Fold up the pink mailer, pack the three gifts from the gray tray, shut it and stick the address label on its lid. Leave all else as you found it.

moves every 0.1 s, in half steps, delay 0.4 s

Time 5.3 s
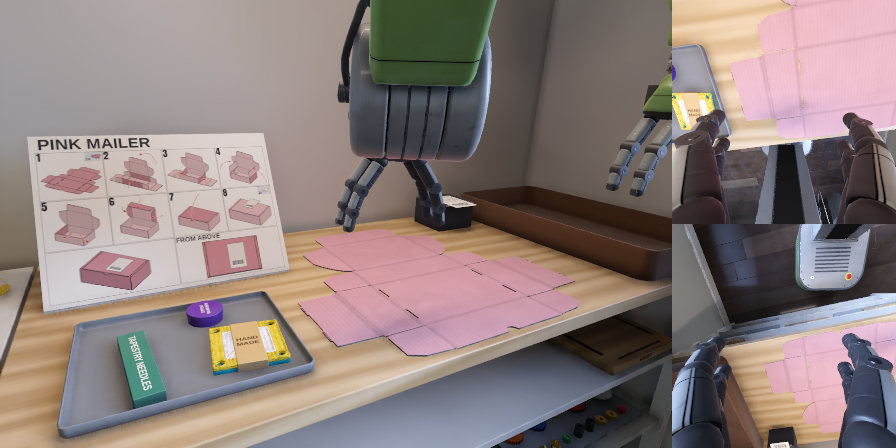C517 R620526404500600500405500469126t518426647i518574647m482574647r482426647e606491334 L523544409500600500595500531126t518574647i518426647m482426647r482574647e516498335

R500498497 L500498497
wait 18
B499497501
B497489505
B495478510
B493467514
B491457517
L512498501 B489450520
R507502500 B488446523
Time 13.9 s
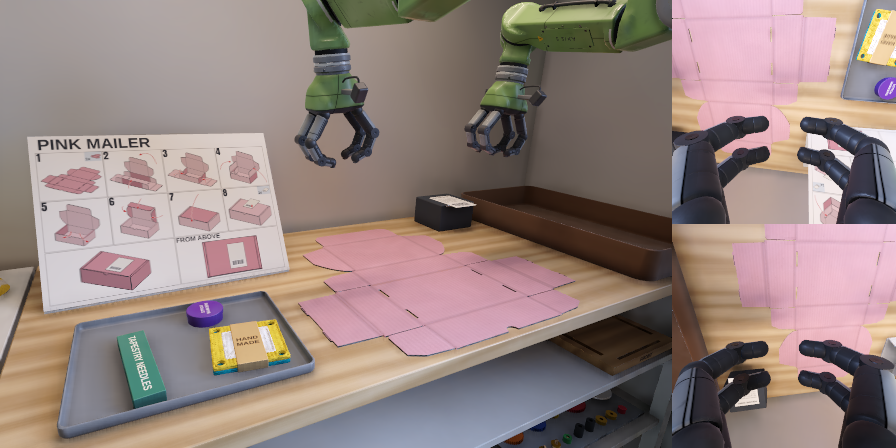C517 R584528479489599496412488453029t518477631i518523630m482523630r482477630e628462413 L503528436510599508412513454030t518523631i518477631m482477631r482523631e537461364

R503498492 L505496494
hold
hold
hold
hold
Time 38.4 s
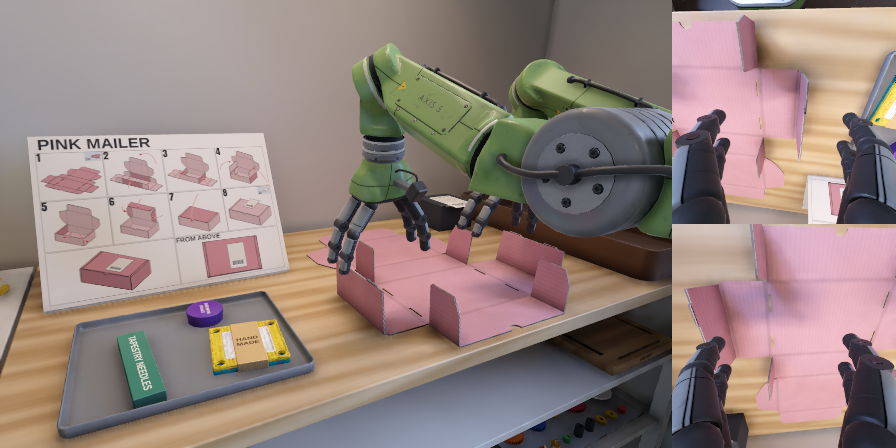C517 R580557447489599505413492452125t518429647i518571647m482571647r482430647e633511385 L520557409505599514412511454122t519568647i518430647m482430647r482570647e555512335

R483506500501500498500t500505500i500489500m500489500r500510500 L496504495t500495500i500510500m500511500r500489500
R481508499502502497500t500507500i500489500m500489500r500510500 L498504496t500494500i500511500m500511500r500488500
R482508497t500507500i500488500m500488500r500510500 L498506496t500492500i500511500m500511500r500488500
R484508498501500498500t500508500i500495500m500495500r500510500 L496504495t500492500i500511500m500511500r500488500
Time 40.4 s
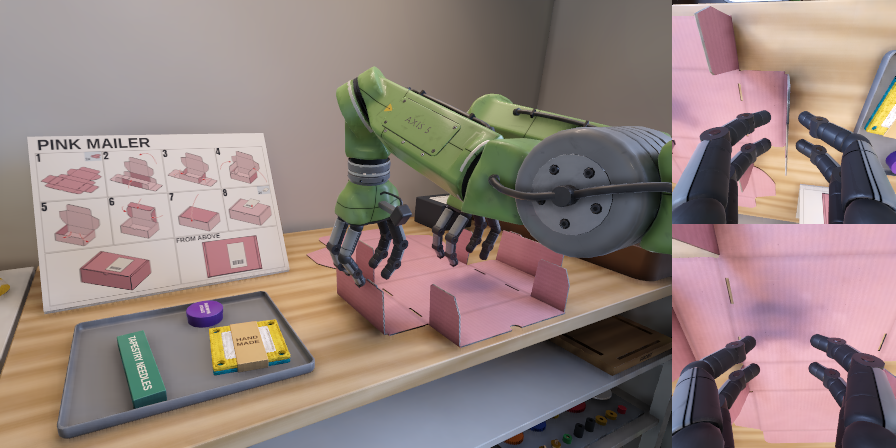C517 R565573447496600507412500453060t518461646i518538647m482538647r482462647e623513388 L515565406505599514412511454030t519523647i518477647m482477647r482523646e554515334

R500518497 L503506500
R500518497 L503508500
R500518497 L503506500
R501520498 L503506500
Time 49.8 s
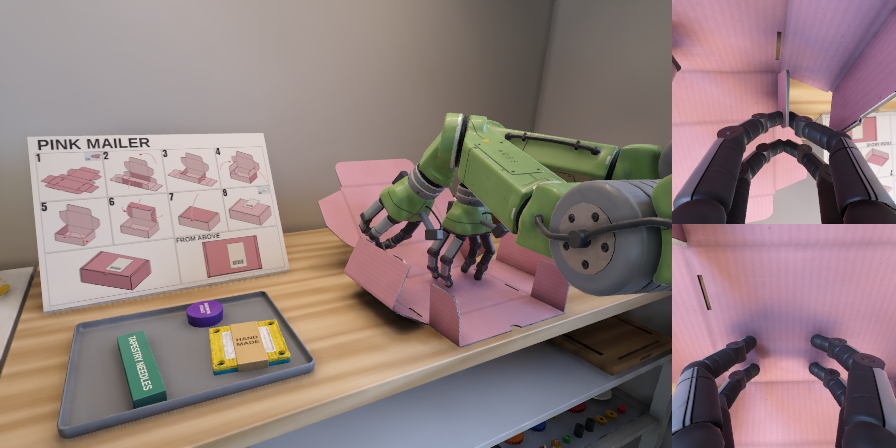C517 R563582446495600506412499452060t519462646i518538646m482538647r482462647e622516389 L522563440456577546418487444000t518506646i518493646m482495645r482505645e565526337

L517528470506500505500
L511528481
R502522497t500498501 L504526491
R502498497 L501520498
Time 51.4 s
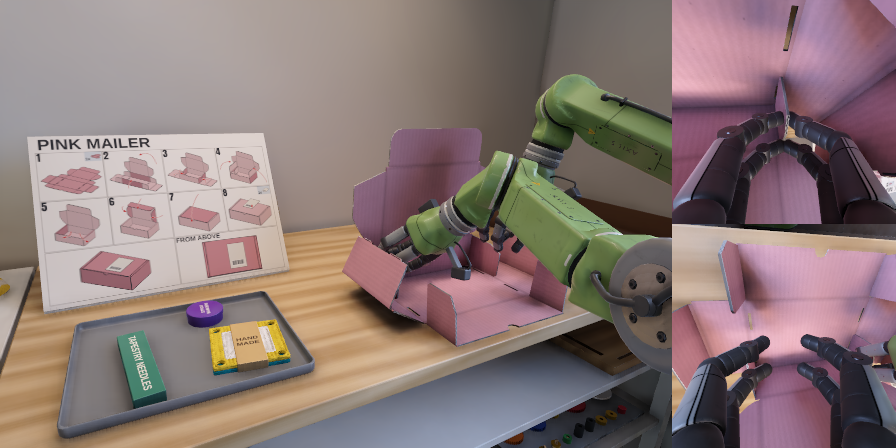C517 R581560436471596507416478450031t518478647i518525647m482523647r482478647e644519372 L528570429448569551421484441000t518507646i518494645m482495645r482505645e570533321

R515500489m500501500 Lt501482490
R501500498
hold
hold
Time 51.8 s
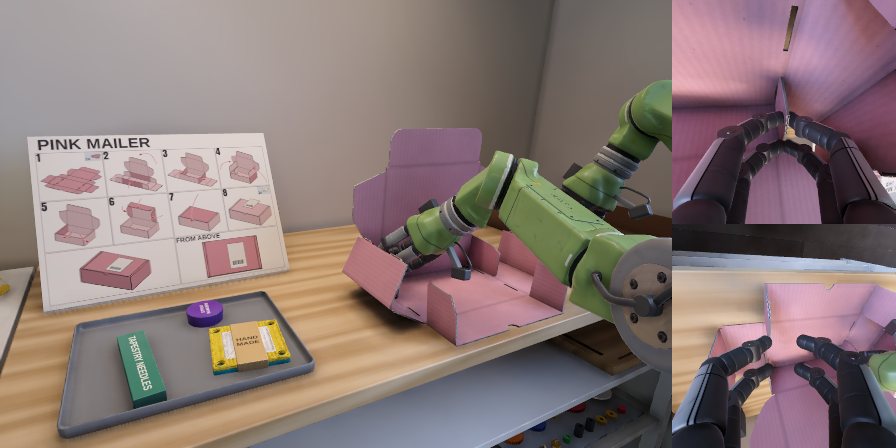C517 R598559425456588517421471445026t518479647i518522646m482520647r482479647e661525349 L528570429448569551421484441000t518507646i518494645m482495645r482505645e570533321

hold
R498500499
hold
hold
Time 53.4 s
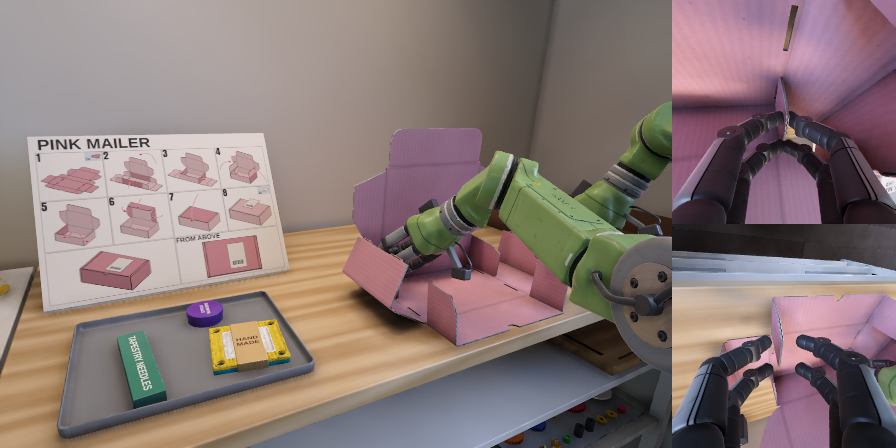C517 R599566425456589516421471446026t518479647i518521646m482521647r482479647e661527349 L528570429448569551421484440000t519507646i518494645m482495645r482505645e570532321

Rt500505500i500496500r500505500
Rt500505500i500496500m500495500r500505500
Rt500505500i500496500m500495500r500505500
Rt500505500i500496500m500495500r500505500 Lt500481489i500521489
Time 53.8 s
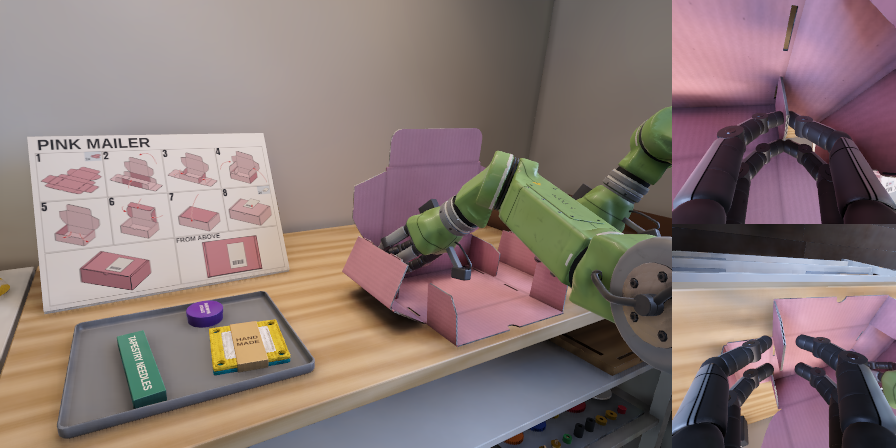C517 R599567425456589516421471446024t518481647i518521646m482520647r482480647e661528349 L528570429448569551421484440000t519507646i518494645m482495645r482505645e570532321

Rt500505500i500496500m500495500r500505500
Rt500505500i500496500m500495500r500505500
Rt500505500i500496500m500495500r500505500
Rt500505500i500496500m500495500r500506500
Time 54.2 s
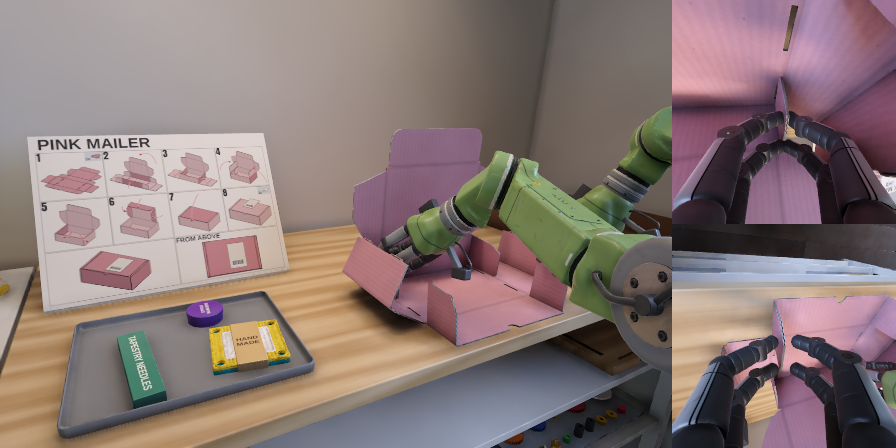C517 R599567425456589516421471446012t518487647i518516646m482514647r482486647e661528349 L528570429448569551421484440000t519507646i518494645m482495645r482505645e570532321

R499500502497502498500i500495500m500495500
R495498506486500492500t500503498i500495498m500495498r500505498
R492496514474500488500t500509495i500486493m500487493r500512493
R489496522467500484500t500515491i500479488m500480488r500519488
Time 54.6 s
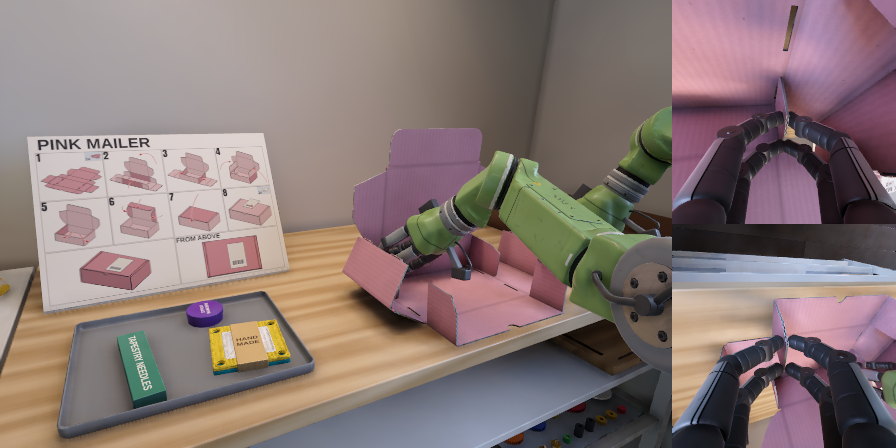C517 R599567425456589516421471446002t518494647i518511647m482507647r482493647e661528349 L528570429448569551421484440000t518507646i518494645m482495645r482505645e570532321

R487496525466500482500i500478489r500520489
R486500527467500484500t500515492i500479489r500520489
R484504528469500482500t500513493i500481490m500483491r500518490
R484508528469498478500t500514493i500479489m500480490r500520489
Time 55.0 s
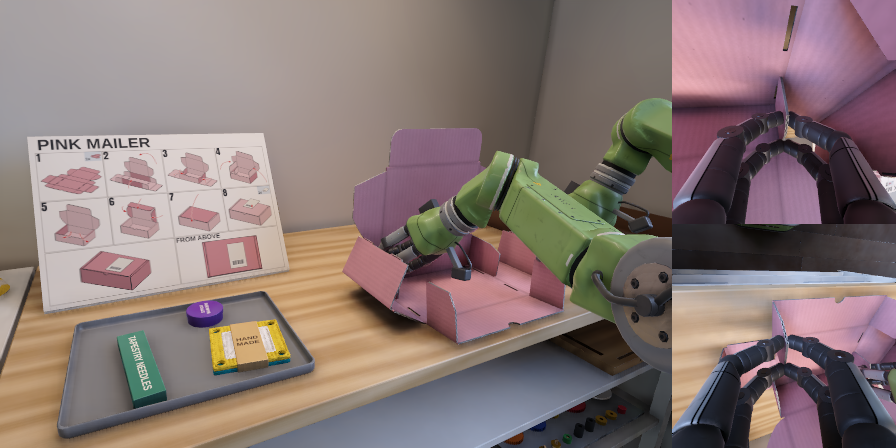C517 R598566428464593501418469451000t518495646i518509646m482505645r482495645e655524361 L528570429448569551421484440000t518507646i518494645m482495645r482505645e570532321

R484512528471498476500
R483518527472498474500t500513493
R485520524476498475500m500479489
R489518519499498487500
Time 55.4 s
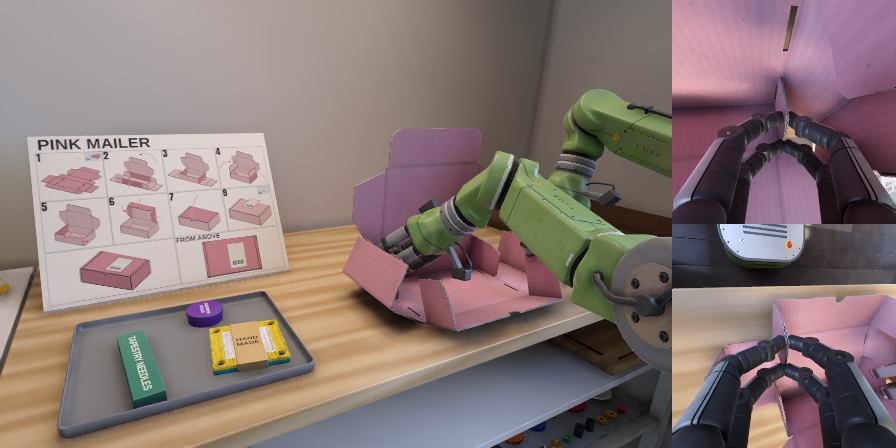C517 R595565433477595479414470458000t518496646i518510646m482505645r482495645e645515379 L528570429448568551421484440000t518507646i518494645m482495645r482505645e570532321

R489514515524498501500
R492510511537500507500 Li500520490
R492508511540500510500t499510495i500477488
R492510511540500510500
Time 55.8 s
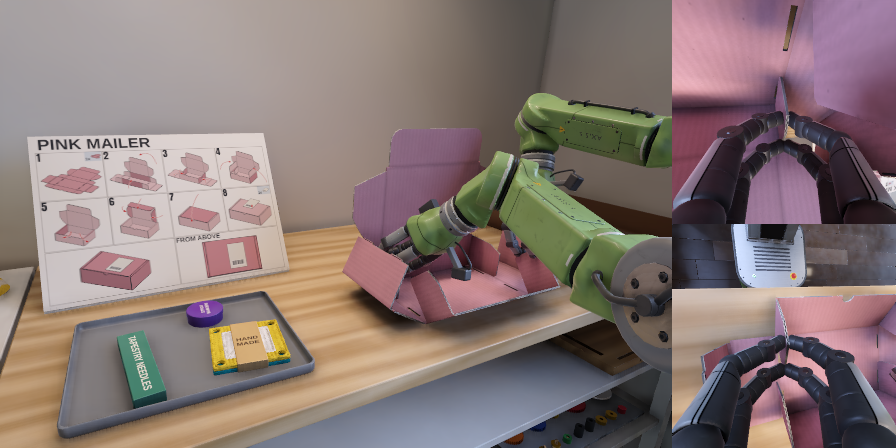C517 R592566439492594467411478460000t519497645i518510646m482506645r482495645e636507393 L528570429448569551421484440000t518507646i518494645m482495645r482505645e570532321

R491512513539500508500
R492516511539502508500
R493520510539502508500
R493520510540502510500
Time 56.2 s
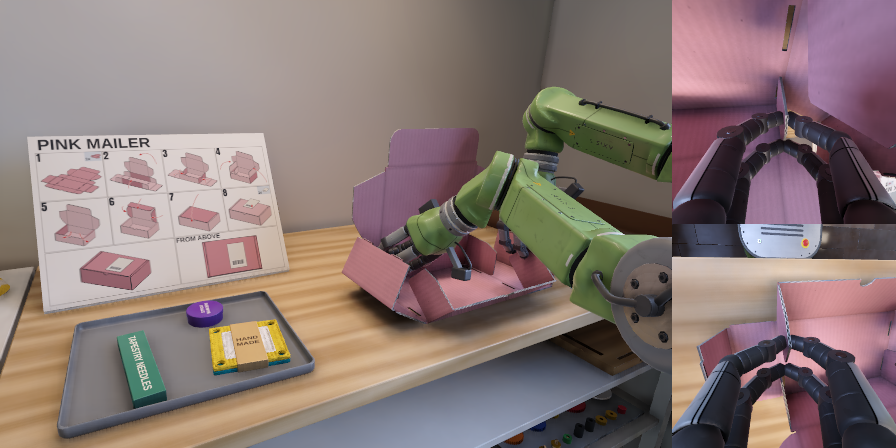C517 R590567442486599493413484454000t518497644i518510646m482506645r482495645e640516383 L528570429448569551421484440000t518506646i518494645m482495645r482505645e570533321

R493520510540504510500
R496520509539504508500
R497522508537504507500
R498524503530504507500
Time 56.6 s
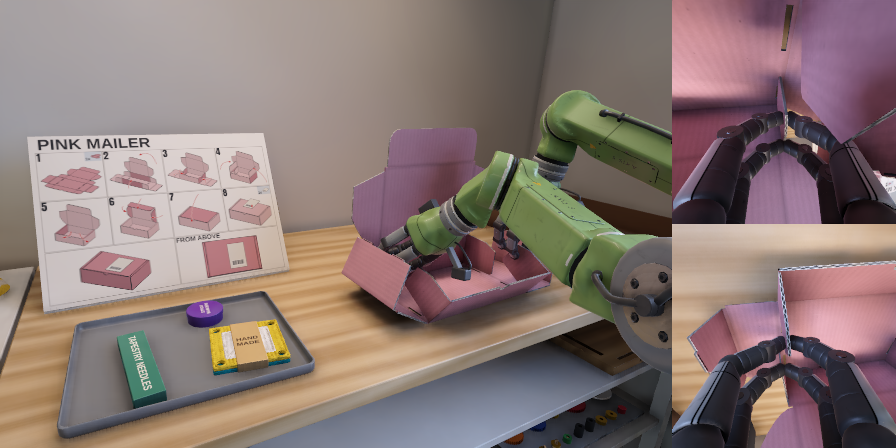C517 R587568446479596520413491452000t518497645i518510645m482505645r482495645e645525373 L528570429448569551421484440000t518506646i518494645m482495645r482505645e570532321

R500526500519502504500
R501528498512500504500
R501530498512500504500
R504530498512500504500
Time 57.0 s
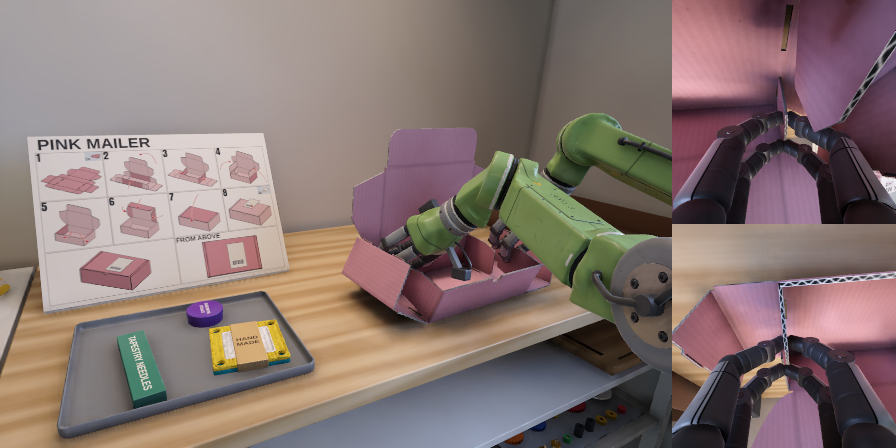C517 R586570449475586543412497453000t518496645i518509645m482505645r482495645e650531364 L528570429448569551421484440000t518506646i518494645m482495645r482505645e570532321

R502532497509500501500
R501530496506500499500t501514493i500480490
R498530496
R498528496
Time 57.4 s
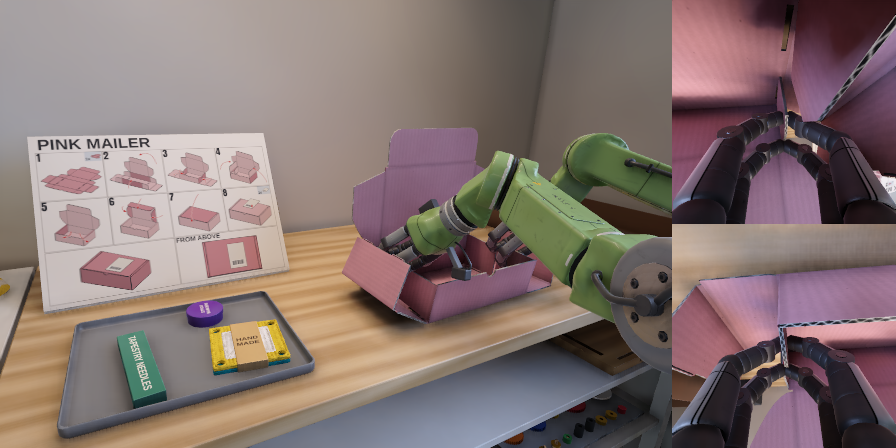C517 R585572449472581551411498454000t517496645i518509645m482506645r482496645e653534360 L528570429448569551421484440000t518506646i518493645m482495645r482505645e570532321

hold
hold
L499502502500500500500
hold
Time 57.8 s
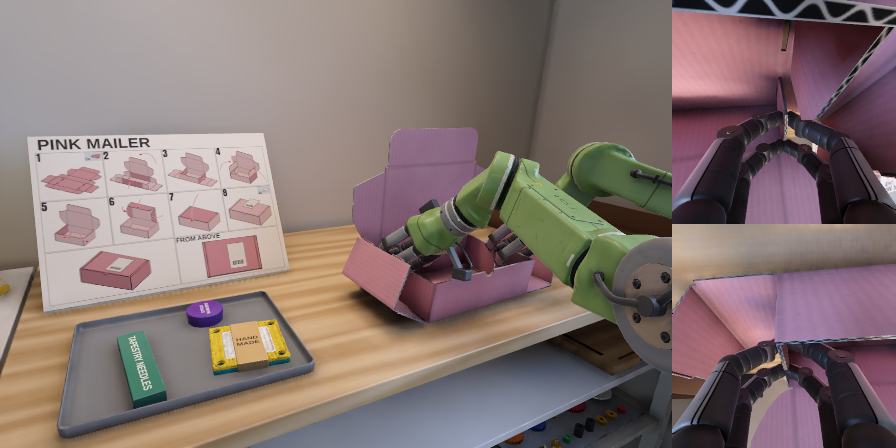C517 R585573449471579555411499454000t517496645i518509645m482506645r482496644e654535359 L528570429448568551421484440000t518506646i518493646m482495645r482505645e570532321

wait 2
Lt500486493i500515494m500516492r500484492
Lt500496498i500505498m500505498r500495498
Lt500501500i500499500m500499500r500501500
Lt500501500i500499500m500498500r500502500
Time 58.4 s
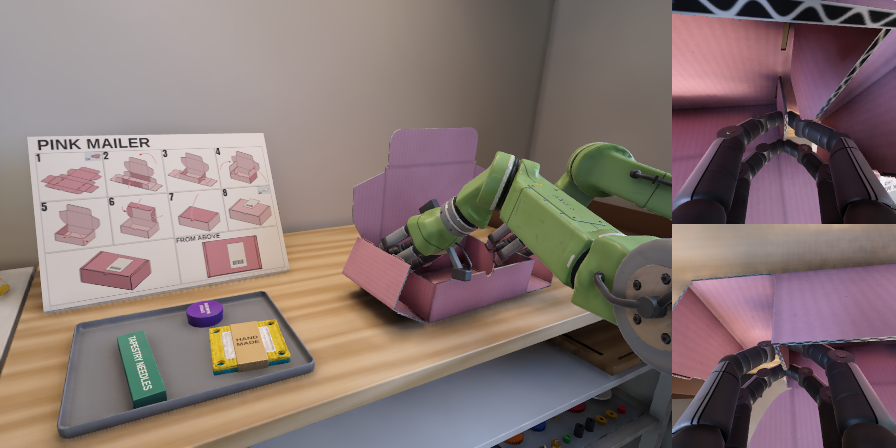C517 R585573449471579555411499454000t517496645i518509645m482506645r482496644e654535359 L528570429448568551421484440000t518507646i518492646m482494646r482506645e570533321

Lt500502500i500499500m500498500r500502500
Li500498500m500498500r500502500
Lt500506500i500494500m500493500r500506500
Lt500508500i500490500m500491500r500508500
Li500493500r500507501
Lt500504500m500495501r500505501
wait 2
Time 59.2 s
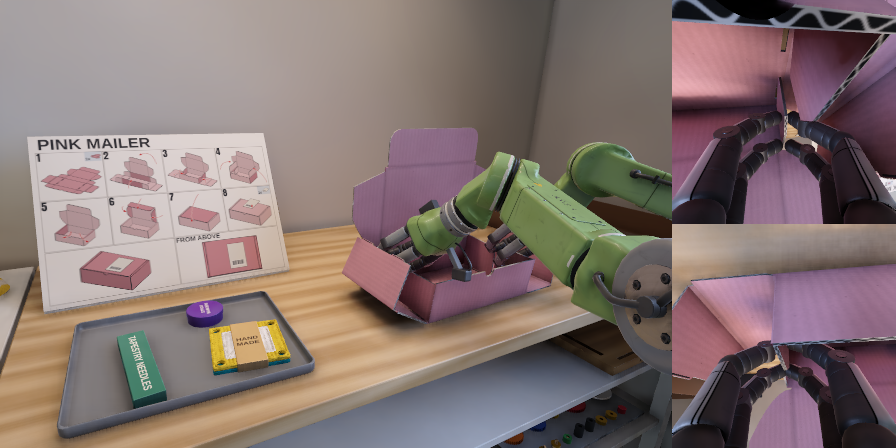C517 R584573449471579555411499454000t517496645i518509645m482506646r482496644e654535359 L528570429448568551421484440009t518512646i518488646m482489646r482511645e570533321

L503498500
L516484485498500499500
L527466470498500496500t500504500i500496500m500496500r500504500
L524452463495504489500t500509500i500491500m500490500r500510500
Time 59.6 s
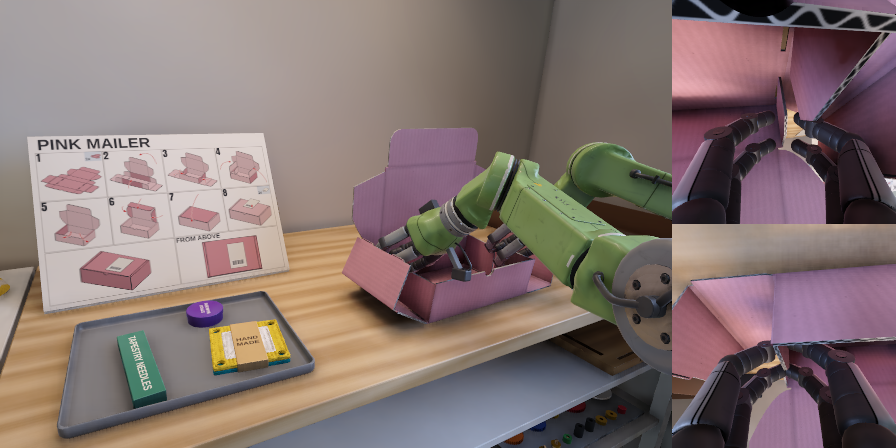C517 R584573449471579555411499454000t517496645i518509645m482506646r482496644e654535359 L528570429448568551421484440020t518518646i518482646m482483647r482517646e570533321

L512444464491508479500t500511500i500489500m500488500r500512500
L490450470486512468500
L474456478485516459500
L467458484483518455500
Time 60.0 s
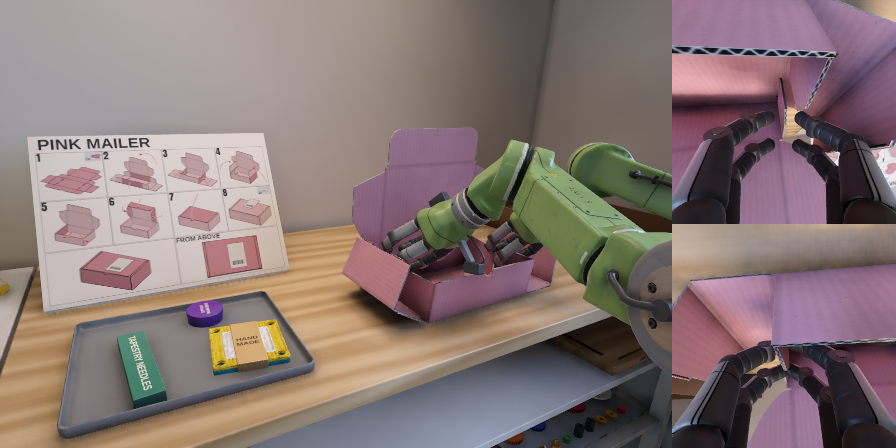C517 R584573449471579555411499454000t517496645i518509645m482506646r482497643e654535359 L533563423451571551420487442028t518522646i518479646m482479647r482521646e571531316

L465460484483518455500
L457470484489518455500
L449484485493516452500e444470543
L441498486497516453500e433480545
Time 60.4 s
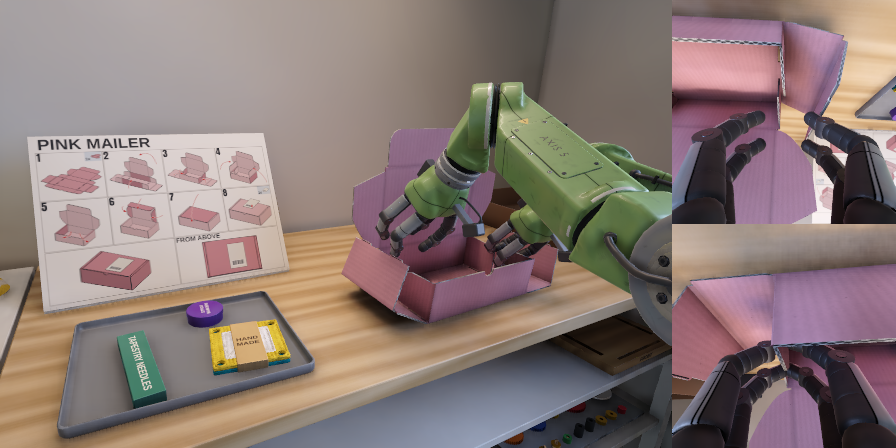C517 R584573449471579555411499454000t517496645i518509645m482506646r482497643e654535359 L531555418474584548414502450043t518530646i518471646m482470647r482530646e569526317

L434510489503514452500
L431518489505512452500
L435524490506512455500
L448546497509512457500
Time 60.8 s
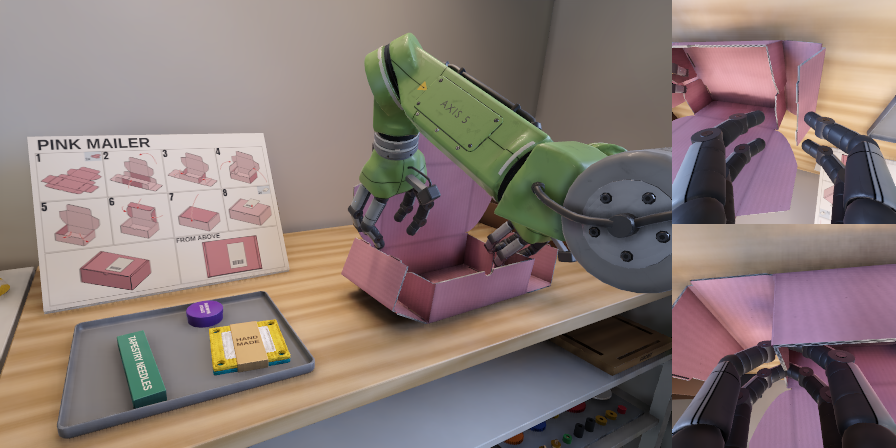C517 R584573449471579554411499454000t517496645i518509645m482507646r482497643e654535359 L522549414510589544413529460043t518530646i518470646m482470647r482530646e559518326

L463572503512510459500
L477590508516506465500
L487588511516504472500
L495556506509502484500
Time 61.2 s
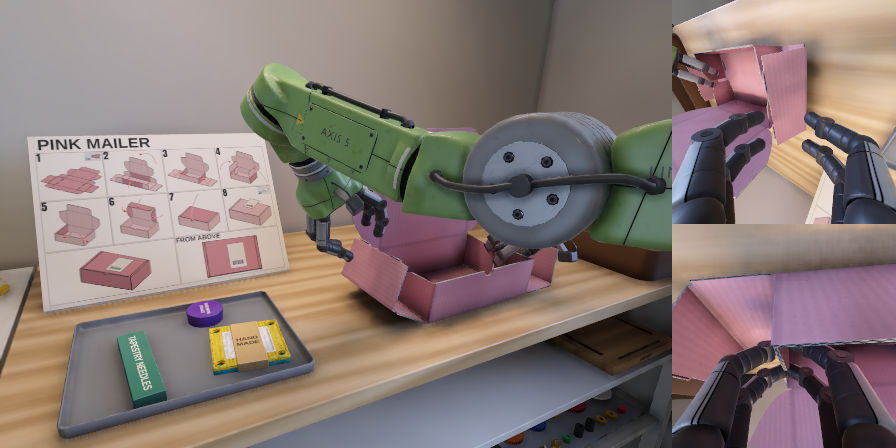C517 R584573449471579555411499454000t517496645i518509645m482507646r482497643e654535359 L508556411549575545428563472043t518530646i518470646m482470647r482530646e537512335

hold
hold
Rr500516493
hold
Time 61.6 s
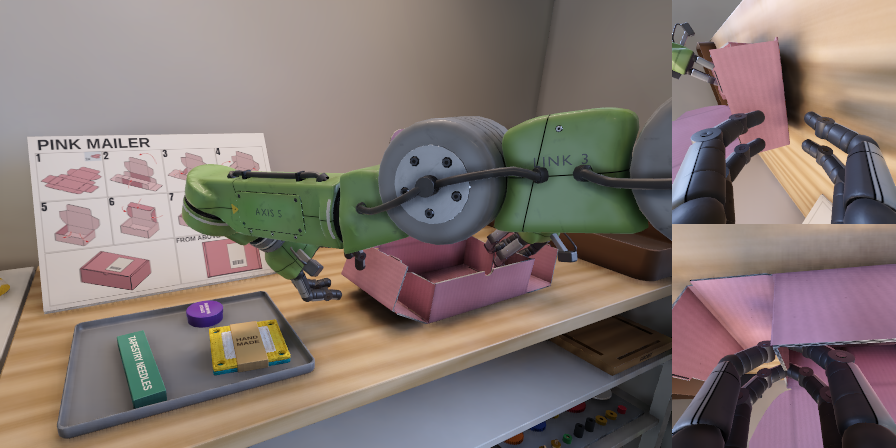C517 R584573449471579554411499454000t517496645i518509645m482507646r482498643e654535359 L505571413566557549443580483043t518530646i518470646m482470647r482530646e524514340

R505524496
L502502504
L502502507
hold
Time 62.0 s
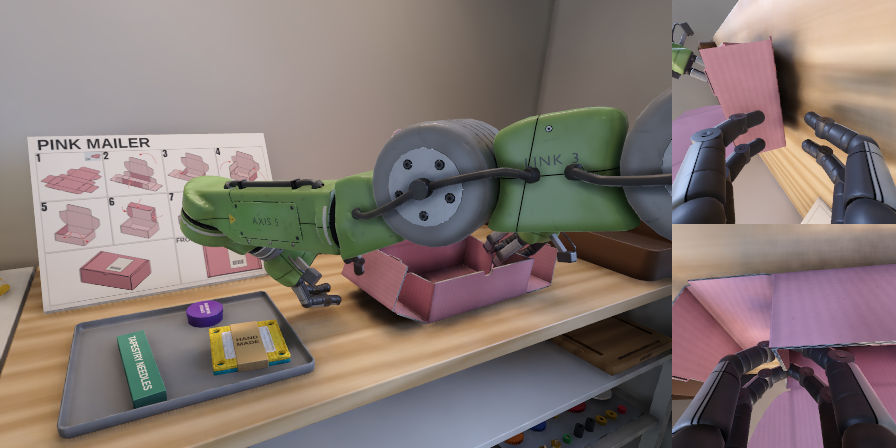C517 R584573449471579554411499454000t517496645i518509645m482508646r482498642e654535359 L505571413565558549443580483043t518530646i518470646m482470647r482530646e525515340

hold
hold
L514506508501500498500
L528510516502500497500
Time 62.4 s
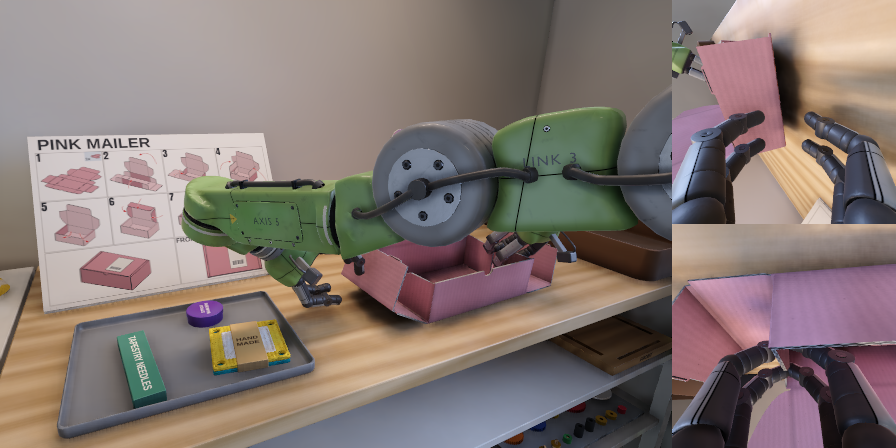C517 R584573449471579554411499454000t517496645i518509645m482507646r482498642e654535359 L505572414565558549442580483043t518530646i518470646m482470647r482530646e525515340

L534508518502500497500
L534504518502500497500
L536502519
L533498519i500499501
L530484517498500503500
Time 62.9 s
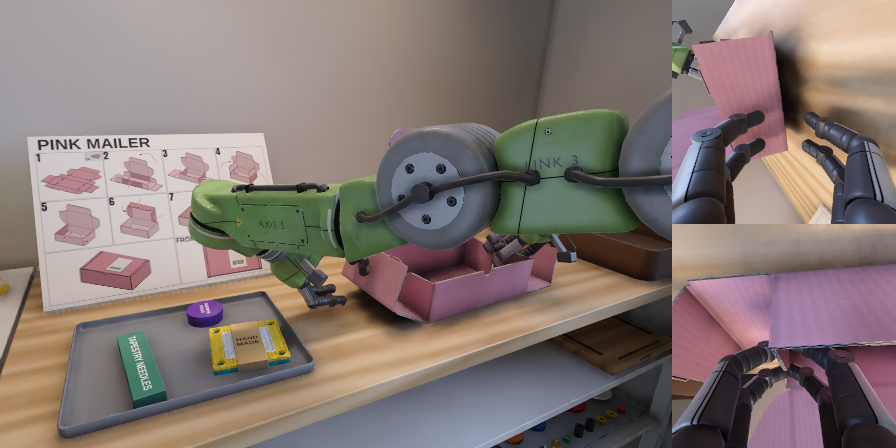C517 R584573449471579554411499454000t517496645i518509645m482507646r482498642e654535359 L508573415566556550443581483043t518530646i518470646m482470647r482530646e526516340

L525474513495498506500
L525472516493498512500
L529474518491498519500
L531476518488496523500
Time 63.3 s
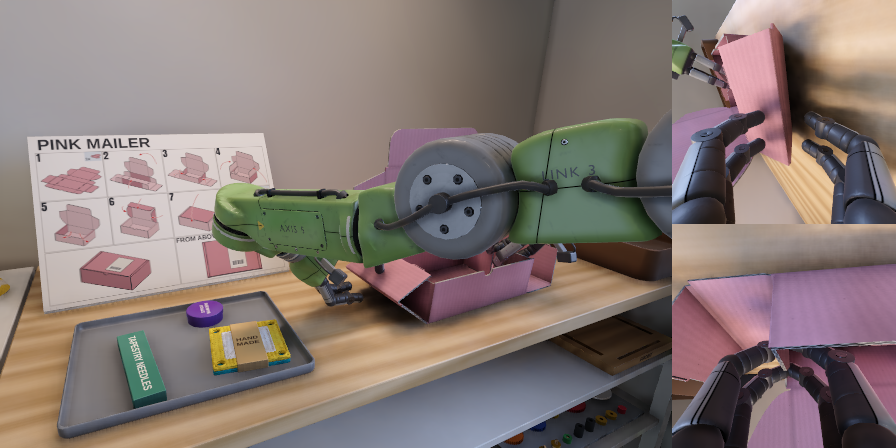C517 R584573449471579554411499454000t517496645i518509645m482507646r482498642e654535359 L516573420567555550444582484044t518530646i518470647m482470647r482530646e532518341

L533480519485494524500
L533484519484494525500r500498500
L531488518486496527500r500497500
L529494518486496527500
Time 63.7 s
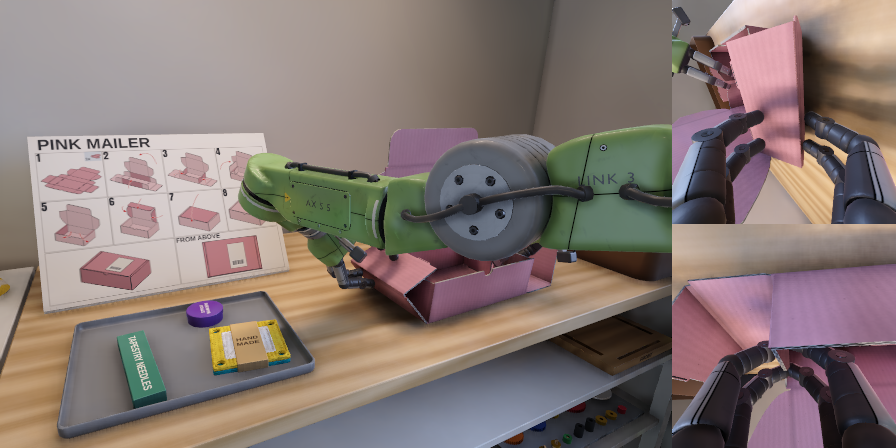C517 R584573449471579554411499454000t517496645i518509645m482507646r482498642e654535359 L520568422560564548437575479044t518530646i518470647m482470647r482531646e538518340

L525498516486494527500r500496500
L521506513492494529500
L519512509498494530500r500495499
L515520506505496531500t500498500i500501499
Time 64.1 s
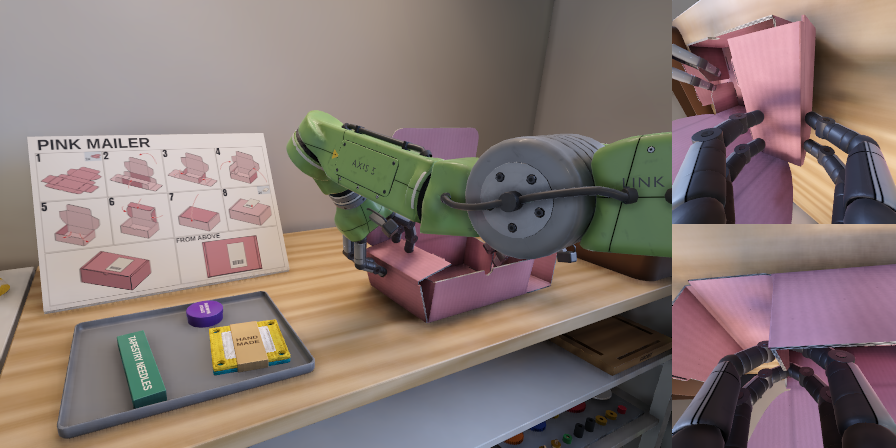C517 R584573449471579554411499454000t517496645i518509645m482507646r482498642e654535359 L526565426544579542426559468045t518530646i518470647m482470647r482532647e546517340

L513526502512496528500t500499500m500501500r500497499
L510526500517494527500t500494499i500511498m500510498r500490498
L507524498518494526500i500510498
L507522498519494524500t500494498m500508498
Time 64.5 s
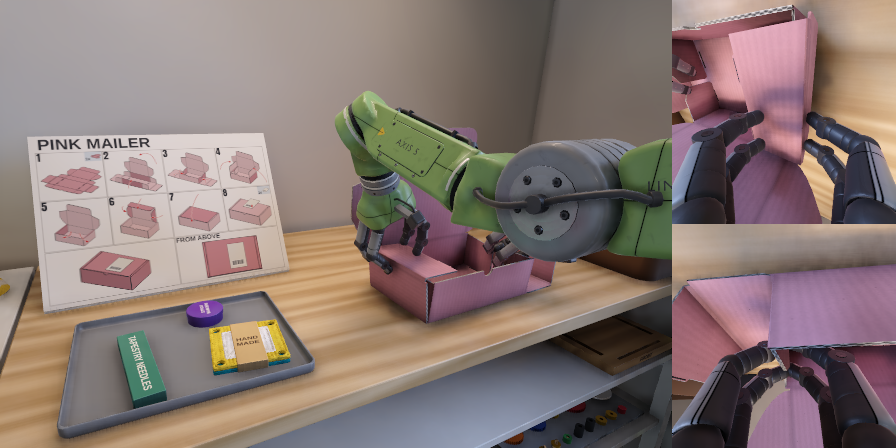C517 R584573449471579554411499454000t517496645i518509645m482508647r482499642e654535359 L530566428521590538416536460046t518531647i518470647m482470647r482532647e555520338

L507522498521494525500t500495499i500506499m500505499r500491499
L506522499521494525500t500495499i500505499m500504499r500491498
L506522499519492524500t500492499i500508499m500507499r500488498
R505522496503498500500 L506522499519492524500t500491498i500509498m500508498r500487497
